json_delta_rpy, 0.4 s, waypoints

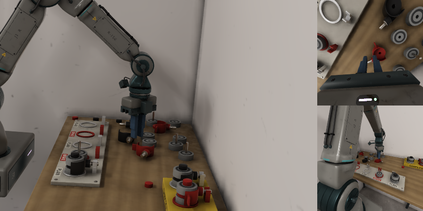R 527 61 77, 1 0 -100, 72 69 1, 16. Camera 534 -1403 543, 4 97 -24, 100 -2 8

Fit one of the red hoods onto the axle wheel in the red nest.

{"arm": {"position": {"x": 9.4, "y": 4.2, "z": -22.3}}}
